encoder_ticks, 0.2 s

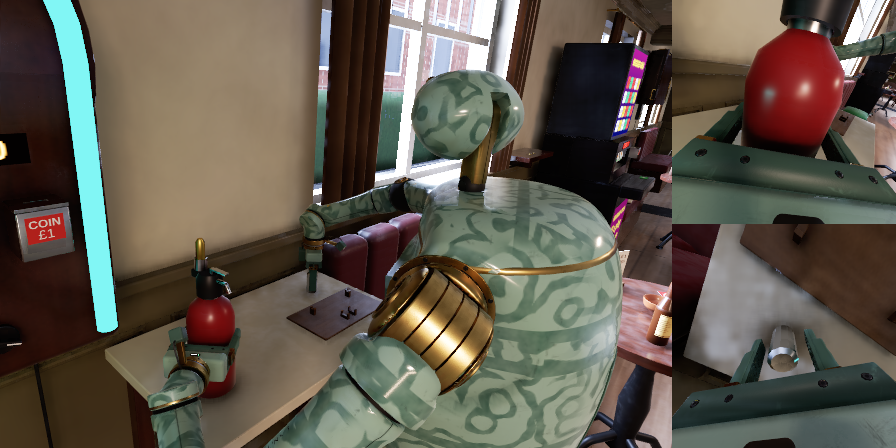R joints 83 55 -105 62 -107 78 -43, 512 -481 31, 0 -1 -100, -46 89 0, 56. L joints 38 31 -56 86 -40 30 -113, 514 7 124, 37 -93 0, -93 -37 0, 93. Torso joints 384. Base. Camera 3 649 647, 35 -88 -32, -92 -38 6
2997,2673,856,2752,835,2933,1563,56,2476,2396,1406,3024,1589,2394,762,93,384,0,0,2048

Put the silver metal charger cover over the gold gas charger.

2997,2673,856,2752,835,2933,1563,24,2473,2395,1408,3022,1588,2396,757,83,383,0,0,2048
